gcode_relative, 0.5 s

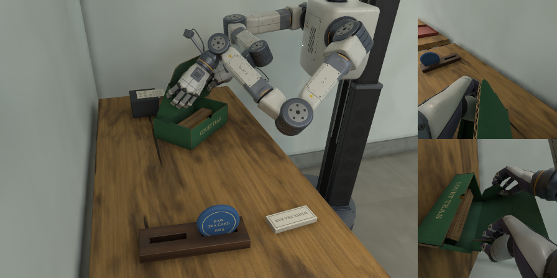R 528 113 146, 50 -54 -68, 80 58 13, 0, tips 18 42 122, 24 53 125, 4 56 124, -13 58 120, -27 59 109. L 661 271 172, 56 -30 -77, -33 -94 12, 0, tips 18 -42 123, 28 -52 124, 4 -57 125, -13 -61 121, -28 -60 109. Base. Camera 606 1280 607, -5 -86 -51, -100 6 0

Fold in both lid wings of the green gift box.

T1 G91 G1 X-15.7 Y1.5 Z-28.2 A-13.8 B-9.5 C8.0 S0.0
T1 M100 (index) -0.4 -0.6 -1.3
T1 M100 (little) -0.1 -1.4 0.1
T2 G91 G1 X-14.8 Y16.8 Z-25.3 A-5.1 B-16.0 C-6.2 S0.0
T2 M100 (little) 0.9 0.7 0.0
